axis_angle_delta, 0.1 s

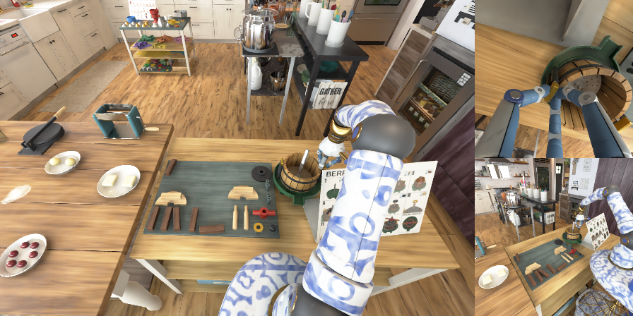R 580 -198 150, 0 -1 -100, 15 99 -1, 3, tips 0 -14 146, 6 5 144, -4 5 144. Base. Camera 20 152 796, 68 1 -74, 2 -100 0

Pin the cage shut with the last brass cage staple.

position: -0.1 0.1 -0.7; rotation: -0.47 -0.88 0.02 0.1; gripper: 2.8; thumb: 0.0 2.8 -1.8; index: -2.8 -1.8 -2.7; middle: 2.8 -1.9 -2.7
base: 0.0 0.0 0.0
